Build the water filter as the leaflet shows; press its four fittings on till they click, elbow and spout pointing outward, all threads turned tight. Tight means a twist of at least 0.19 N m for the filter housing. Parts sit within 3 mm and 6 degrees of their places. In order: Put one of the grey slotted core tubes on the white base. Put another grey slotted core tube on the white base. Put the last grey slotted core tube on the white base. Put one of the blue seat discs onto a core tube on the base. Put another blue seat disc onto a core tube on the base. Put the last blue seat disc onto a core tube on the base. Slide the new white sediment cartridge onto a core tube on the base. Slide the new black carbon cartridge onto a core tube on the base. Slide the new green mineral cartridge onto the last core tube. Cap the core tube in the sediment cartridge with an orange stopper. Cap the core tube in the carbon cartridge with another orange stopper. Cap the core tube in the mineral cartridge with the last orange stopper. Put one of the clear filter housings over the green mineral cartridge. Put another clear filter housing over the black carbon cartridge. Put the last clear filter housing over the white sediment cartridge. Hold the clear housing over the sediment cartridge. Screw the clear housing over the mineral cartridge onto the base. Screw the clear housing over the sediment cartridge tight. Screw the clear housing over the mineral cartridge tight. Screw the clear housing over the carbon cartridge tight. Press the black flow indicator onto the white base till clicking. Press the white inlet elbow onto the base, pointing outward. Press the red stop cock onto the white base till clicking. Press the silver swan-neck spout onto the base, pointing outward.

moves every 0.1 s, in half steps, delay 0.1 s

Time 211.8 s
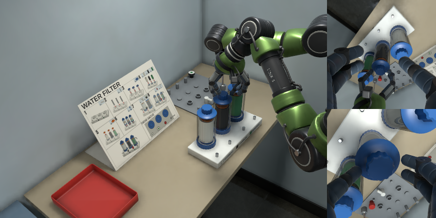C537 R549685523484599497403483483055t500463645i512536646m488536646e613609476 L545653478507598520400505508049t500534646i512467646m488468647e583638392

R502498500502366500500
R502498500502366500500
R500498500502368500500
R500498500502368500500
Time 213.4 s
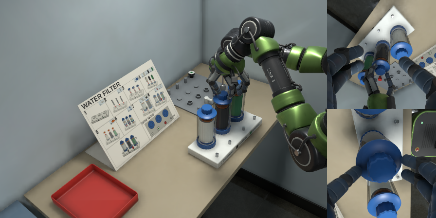C537 R548687523512599490574484434055t500463645i512536646m488536646e627625469 L545653478507598520400505508049t500534646i512467646m488468647e583638392

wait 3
R502500498
hold
hold
R502500500500502500500t500505500i500495500m500495500
R502500500500504500500
R502500500500506500500t500505500i500495500m500495500
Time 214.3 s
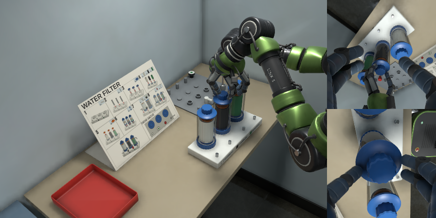C537 R548687523512599489574484434051t500465645i512534646m488534646e627625469 L545653478507598520400505508049t500534646i512467646m488468647e583638392

R502500498500508500500t500505500i500495500m500495500
R502498498500508500500t500505500i500495500m500495500
R502498498500508500500t500505500i500495500m500495500
R502498498500508500500t500505500i500495500m500495500
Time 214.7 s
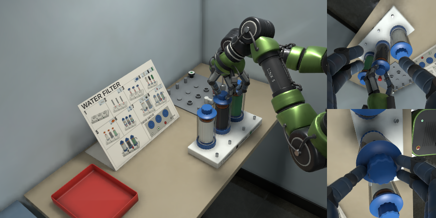C537 R548687523511599489571484431040t500471645i512528646m488528646e627624469 L545653478507598520400505508049t500534646i512467646m488468647e583638392

R502498498500510500500t500505500i500495500m500495500
R502500498500524500500t500505500i500495500m500501500
R502500498500544500500t500501500i500499500m500499500
R504500499500576500500t500508497i500494498m500493498
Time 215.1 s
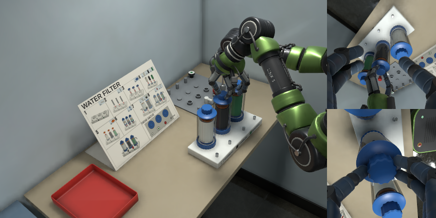C537 R548687523510599488565484426035t500473646i512524647m488527647e627624469 L545653477507598520400505508049t500534646i512467646m488468647e583638392

R504500499500602500500t500516494i500488496m500486496
R504500499500620500500t500522492i500484495m500482495
R504498499500630500500
R504498499500632498500
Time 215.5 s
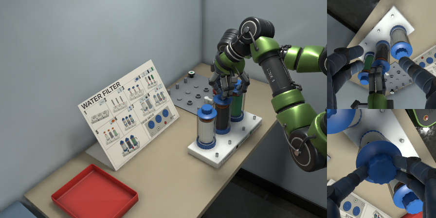C537 R549687523503599484519484403032t500475645i512523646m488524646e625623469 L545653478507598520400505508049t500534646i512467646m488468647e583638392

R504498499500634498500
R504498497500634498500i500485495
R504498497500634498500
R504498497500634498500
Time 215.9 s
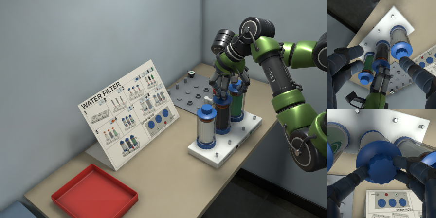C537 R549688523491599486451483415031t500475645i512523646m488524646e619618471 L545653477507598520400505508049t500534646i512467646m488468647e583638392

R504498497500634498500
R503498496500634498500
R503498496500634498500
R503498496498634500500
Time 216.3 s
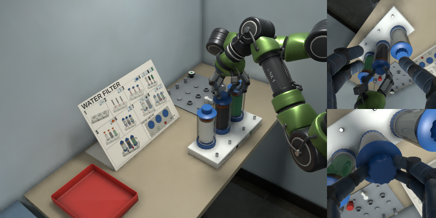C537 R549688522484599495407484468031t500475645i512523646m488524646e614612474 L545653477507598520400505508049t500534646i512467646m488468647e583638392

R503498496498634500500
R503498496498634500500
R501498496498634500500
R501498496498634500500
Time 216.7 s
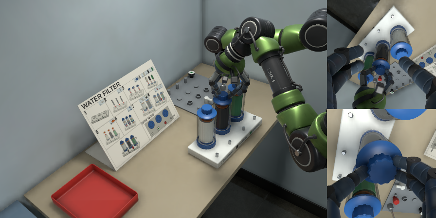C537 R549688522485599507409484537031t500475645i512523646m488524646e610605479 L545653477507598520400505508049t500534646i512467646m488468647e583638392

R500498498498634500500
R500498498498634502500
R500498498498634502500
R500498498500634502500
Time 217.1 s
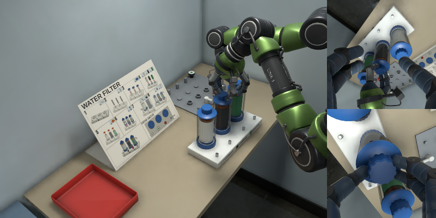C537 R549688522494599515455484588031t500475645i512523646m488524646e612605481 L545653477507598520400505508049t500534646i512467646m488468647e583638392

R500498500500634502500
R500498500500634502500
R500498500499634504500
R500498500499634504500
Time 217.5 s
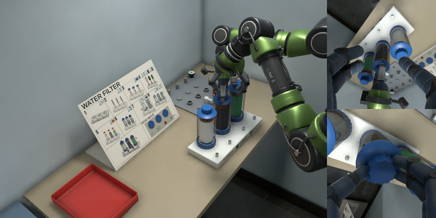C537 R548688522505599516524483596031t500475645i512523646m488524646e617612480 L545653477507598520400505508049t500534646i512467646m488468647e583638392

R500498500499634504500
R502498502499632504500
R502498502500628502500
R502498500502612502500
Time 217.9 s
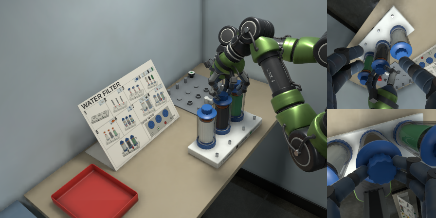C537 R548688522514599509581484557031t500475645i512523646m488524646e623618476 L545653478507598520400505508049t500534646i512467646m488468647e583638392

R502496500502596502500
R502496498502572502500
R502496498502552502500
R502496498502532502500
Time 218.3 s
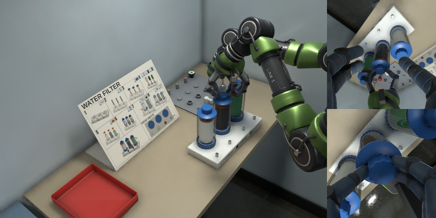C537 R548688523516599501598484512031t500475645i512522646m488524647e626622473 L545653478507598520400505508049t500534646i512467646m488468647e583638392

Rt500520493i500487496m500483494
R503498494
hold
hold
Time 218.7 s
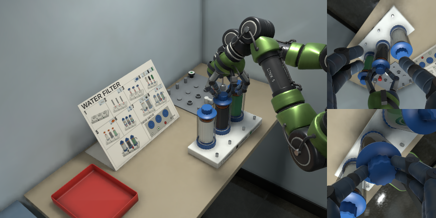C537 R548688523515599500599485503031t500475645i512521646m488524647e627623472 L545653478507598520400505508049t500534646i512467646m488468647e583638392

R503496494t500515495i500491497m500487496 L495492489500504500500
Rt500505499i500497499m500495499 L488484480500508500500
R503494494t500499500i500501500m500501500 L474468464500514500500
R503490492t500498500i500502500m500502500 L464454451500520500500
R501480494t500498500i500503500m500504500 L459448444500524500500
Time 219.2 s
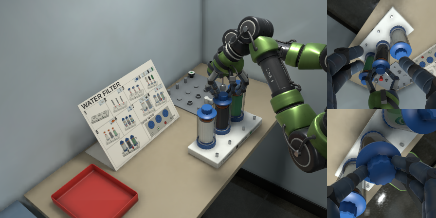C537 R548688523515599500599485503033t500473645i512523646m488525647e627623472 L544651476508598520401505511049t500534646i512467646m488468647e583638392

R500468498500500500500t500497500i500504500m500505500 L459450444500522500500
R501456504502490500500t500488500i500515500m500512500 L468460455500518500500
R503448510506476499500t500486500i500516500m500513500 L478472469500512500500
R507452521510450497500t500490500 L488482482500508500500
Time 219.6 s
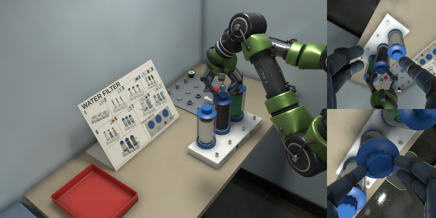C537 R548684522515599501599485503044t500468645i512529646m488531647e627623472 L537643467510598519403506523049t500534646i512467646m488468647e580638390

R510458532517424496500i500506500
R513468540519400492500
R512472546521386491500 L502498498
R514478548520378486500
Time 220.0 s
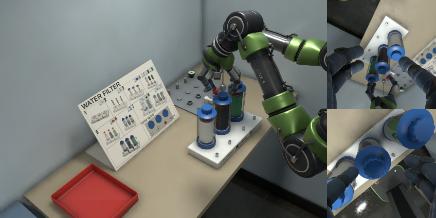C537 R549678527515598513592481534065t500458645i512541646m488540647e626622473 L536641466511598518404506526049t500534646i512467646m488468647e579638390

R516482550520376483500
R520486549521374481500
R520488547521374479500
R524490546521374479500
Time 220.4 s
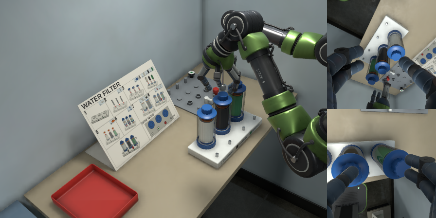C537 R552675536508594533551468580065t500458645i512541646m488541647e624618477 L536641466511598518404506526049t500534646i512467646m488468647e579638390

R526492546521374479500
R531494542521374479500
R535494541521374481500
R540496535521374479500
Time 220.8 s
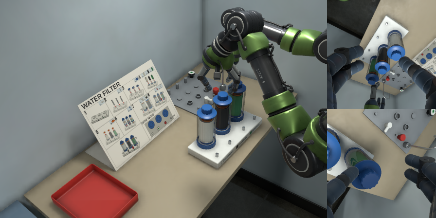C537 R555673544491589544486455588065t500458645i512541646m488541647e624617479 L536641466511598518404506526049t500534646i512467646m488468647e579638390

R546496532523374479500
R551496527523374477500
R557496524521374475500
R560496518520376470500
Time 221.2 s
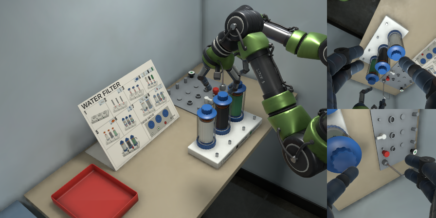C537 R561673550471586541431451553065t500458645i512541646m488541647e629622478 L536641466511598518404506526049t500534646i512467646m488468647e579638390

R565494513518376468500
R567492509517376466500
R572490503515376464500
R574488502515376464500
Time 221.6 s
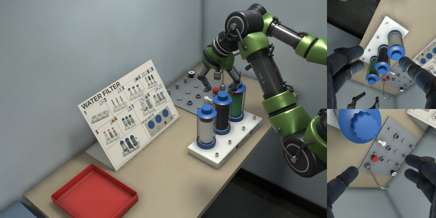C537 R570672552461588526408461492065t500458645i512541646m488541647e636627475 L536641466511598518404506526049t500534646i512467646m488468647e579638390

R575488500515376466500
R573488499514380468500
R569488499514388470500
R559488498514402474500
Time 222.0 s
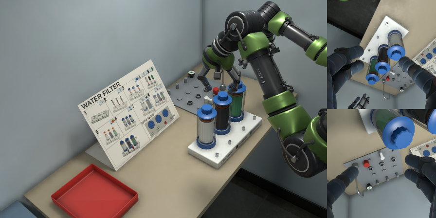C537 R581671552466594508429480433065t500458645i512541646m488541647e644631472 L536641466511598518404506526049t500534646i512467646m488468647e579638390

R547490498513420479500
R534492498510440485500
R522494499509460491500
R514496498505476495500
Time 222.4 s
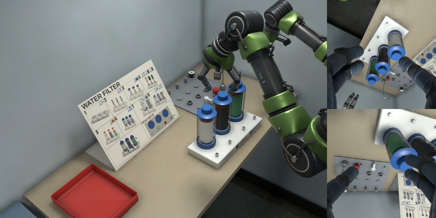C537 R589669552476597500466492406065t500458645i512541646m488541647e649634469 L536641466511598518404506526049t500534646i512467646m488468647e579638390

hold
R504498499502496498500
hold
R500498498
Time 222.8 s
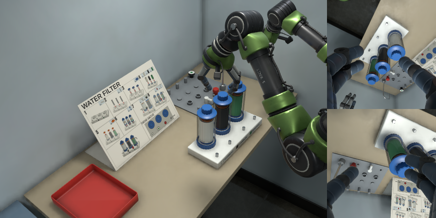C537 R591669552478598500476494403065t500458645i512541646m488541647e650635469 L536641466511598518404506526049t500534646i512467646m488468647e579638390

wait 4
R501498496
hold
hold
B502500500
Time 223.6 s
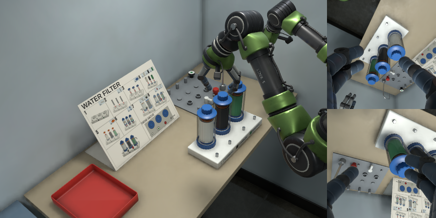C537 R591669552479598500475495403065t500458645i512541646m488541647e650635468 L536641466511598518404506526049t500534646i512467646m488468647e579638390

R500498498 B507498501
B514496503
B523495504
B531494505
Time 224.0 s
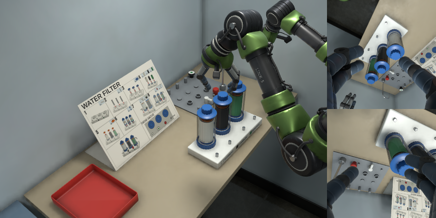C537 R589669553479598501476495403065t500458645i512541646m488541647e648635471 L535641467511598519404506526049t500534646i512467646m488468647e577638392

B537492506
B543490507
B548489508
B551489509
